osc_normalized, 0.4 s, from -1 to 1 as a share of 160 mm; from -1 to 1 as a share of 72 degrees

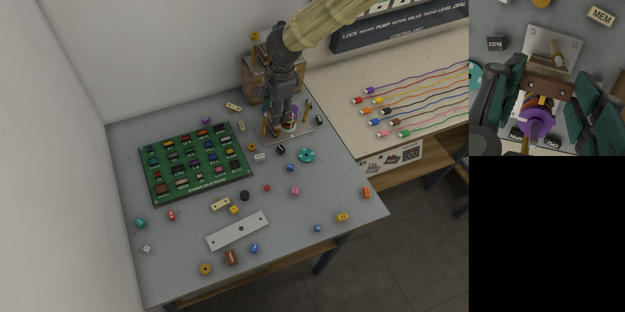R 767 -281 922, 0 0 -100, 91 -42 0, 51. Base. Camera 396 245 1679, 39 -38 -84, -71 -70 -2

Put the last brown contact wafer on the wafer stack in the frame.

[0.002, 0.001, -0.114, 0.000, 0.000, 0.000, 0.26, 0.000, 0.000, 0.000]
